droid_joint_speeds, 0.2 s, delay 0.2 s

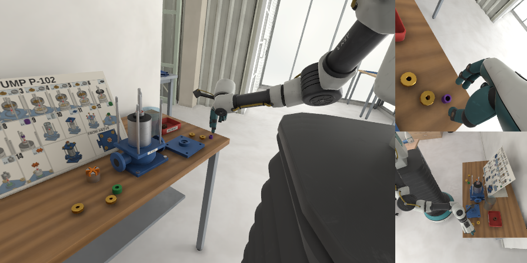R joints -10 50 72 13 -58 85, 300 -680 56, 1 0 -100, 17 -99 0, 42, tips 15 18 124, 24 76 126, 6 75 125, -10 40 66, -21 39 60. Torso joints 426. Base. Camera 211 210 435, 16 -90 -42, -97 -22 10

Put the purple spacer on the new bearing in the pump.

[0.18, -0.17, -0.27, -0.14, 0.13, -0.12, 0.66, 0.000, 0.025, 0.000, 0.000, -0.029, 0.000, 0.000, -0.024, 0.000, 0.000, 0.000, 0.000, 0.000, 0.000, 0.000, 0.000, 0.000, 0.000, 0.00]
